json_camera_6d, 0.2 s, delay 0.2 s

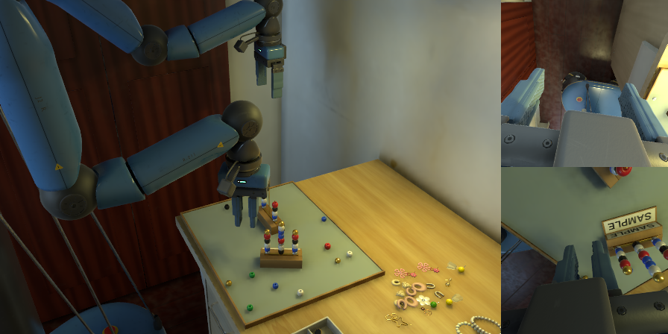R -9 107 993, 3 86 52, 98 7 -16, 20. L 51 -223 1341, 3 86 51, 37 47 -80, 94. Base. Camera 695, -3 -86 -51
{"right": {"position": [-0.009, 0.107, 0.993], "rotation": [0.171, -0.514, 0.840, 0.985, 0.066, -0.160], "gripper": 0.020}, "left": {"position": [0.051, -0.223, 1.341], "rotation": [0.928, -0.213, 0.305, 0.371, 0.467, -0.803], "gripper": 0.094}, "base": [0.000, 0.000, 0.000]}

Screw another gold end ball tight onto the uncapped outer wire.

{"right": {"position": [-0.029, 0.149, 0.964], "rotation": [0.460, -0.467, 0.755, 0.887, 0.214, -0.408], "gripper": 0.020}, "left": {"position": [0.052, -0.223, 1.341], "rotation": [0.928, -0.214, 0.305, 0.371, 0.467, -0.802], "gripper": 0.094}, "base": [0.000, 0.000, 0.000]}
